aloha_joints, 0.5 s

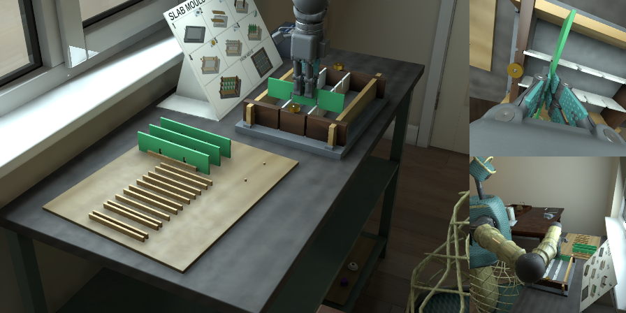R joints 93 59 82 131 87 84 -81, 550 -202 111, 0 0 -100, -43 -90 0, 4. Torso joints 595. Camera 633 1177 754, 5 -85 -52, -100 -6 0
[1.617, 1.022, 1.423, 2.291, 1.512, 1.474, -1.422, 0.04, 0.595]

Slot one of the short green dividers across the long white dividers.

[1.603, 1.022, 1.409, 2.289, 1.490, 1.458, -1.421, 0.00, 0.595]
